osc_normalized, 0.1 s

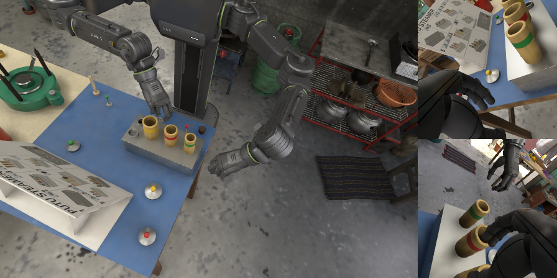R 506 79 199, 0 0 -100, 54 84 0, 43, tips 13 12 105, 20 68 106, 5 67 105, -9 33 55, -18 33 50. L 605 320 152, 0 0 -100, -42 91 0, 32, tips 13 -17 105, 20 -62 105, 5 -62 105, -8 -34 56, -18 -33 50. Base. Camera 929 285 805, -53 -5 -84, -30 94 14

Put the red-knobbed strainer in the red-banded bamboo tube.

[-0.065, 0.056, -0.034, 0.000, 0.006, 0.105, 0.03, 0.000, 0.021, -0.003, 0.000, -0.008, 0.000, 0.000, -0.012, -0.003, 0.000, 0.000, -0.007, 0.000, 0.000, 0.000, 0.000, 0.000, 0.000, 0.000, 0.000, 0.000, 0.20, 0.000, 0.000, 0.000, 0.000, 0.000, 0.000, 0.000, 0.000, 0.000, 0.000, 0.000, 0.000, 0.000, 0.000, 0.000, 0.000, 0.000, 0.000]
